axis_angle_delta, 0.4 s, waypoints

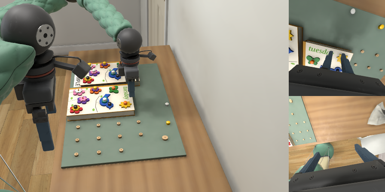R 494 -474 342, 0 0 -100, 0 -100 0, 110. L 729 18 78, -1 0 -100, -3 -100 0, 27. Camera 595 -1037 775, 14 82 -56, 98 -18 -1

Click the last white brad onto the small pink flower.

right position: 0.0 0.0 0.0; rotation: 0.81 0.48 0.34 0.1
left position: 11.3 -2.1 -1.5; rotation: 0.00 -0.35 0.94 1.4
